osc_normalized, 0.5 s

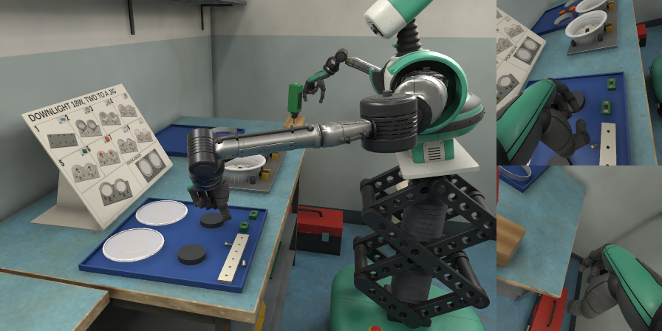R 383 -518 899, 1 -1 -100, 99 -17 1, 35, tips 15 13 125, 15 81 125, 6 43 74, -10 40 66, -22 39 59. L 484 499 837, -20 -12 -97, -52 85 0, 6, tips 18 -32 106, 18 -62 108, 6 -43 74, -10 -40 66, -22 -39 60. Base. Camera 263 1178 1229, 22 -91 -36, -97 -24 0

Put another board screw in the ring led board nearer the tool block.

[0.000, 0.000, 0.000, 0.000, 0.000, 0.000, 0.27, 0.000, 0.000, 0.000, 0.000, 0.000, 0.000, 0.000, 0.000, 0.000, 0.000, 0.000, 0.000, 0.000, 0.000, 0.000, -0.023, 0.194, -0.190, -0.018, 0.016, -0.071, 0.87, 0.000, 0.000, 0.000, 0.000, 0.000, 0.000, 0.000, 0.000, 0.000, 0.000, 0.000, 0.000, 0.000, 0.000, 0.000, 0.000, 0.000, 0.000]
